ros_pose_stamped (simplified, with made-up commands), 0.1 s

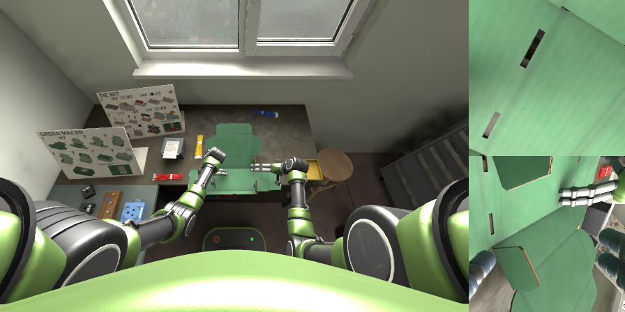R 471 -128 840, 21 83 -52, -22 56 80, 90, tips 0 -54 146, 12 53 147, -12 53 147. L 440 141 749, -5 -3 -100, -43 90 -1, 126, tips 0 100 129, 12 -99 131, -12 -100 130. Base. Head 0 62. Camera 96 -2 1700, 47 0 -88, 0 -100 0
right_pose: {position: {x: 0.4711, y: -0.1280, z: 0.8402}, orientation: {x: -0.050, y: 0.871, z: 0.466, w: 0.147}}
right_gripper: {position: 0.0896}
right_thumb: {thumb_x: 0.0000, thumb_y: -0.0541, thumb_z: 0.1455}
right_index: {index_x: 0.0115, index_y: 0.0526, index_z: 0.1471}
right_middle: {middle_x: -0.0115, middle_y: 0.0525, middle_z: 0.1468}
left_pose: {position: {x: 0.4395, y: 0.1408, z: 0.7494}, orientation: {x: 0.219, y: -0.975, z: 0.009, w: 0.029}}
left_gripper: {position: 0.1261}
left_thumb: {thumb_x: 0.0000, thumb_y: 0.1000, thumb_z: 0.1289}
left_index: {index_x: 0.0115, index_y: -0.0993, index_z: 0.1306}
left_middle: {middle_x: -0.0115, middle_y: -0.0995, middle_z: 0.1303}
base: {forward: 0.0000, left: 0.0000, turn_left: 0.000}
head: {pan: -0.001, tilt: 1.082}

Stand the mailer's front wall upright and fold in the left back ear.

right_pose: {position: {x: 0.4210, y: -0.1360, z: 0.8317}, orientation: {x: 0.152, y: 0.898, z: 0.396, w: 0.122}}
right_gripper: {position: 0.1228}
right_thumb: {thumb_x: 0.0000, thumb_y: -0.0727, thumb_z: 0.1456}
right_index: {index_x: 0.0115, index_y: 0.0716, index_z: 0.1466}
right_middle: {middle_x: -0.0115, middle_y: 0.0701, middle_z: 0.1468}
left_pose: {position: {x: 0.4341, y: 0.1417, z: 0.7363}, orientation: {x: 0.217, y: -0.975, z: 0.006, w: 0.035}}
left_thumb: {thumb_x: 0.0000, thumb_y: 0.0915, thumb_z: 0.1345}
left_index: {index_x: 0.0115, index_y: -0.0976, index_z: 0.1320}
left_middle: {middle_x: -0.0115, middle_y: -0.0891, middle_z: 0.1376}
base: {forward: 0.0001, left: -0.0002, turn_left: 0.000}
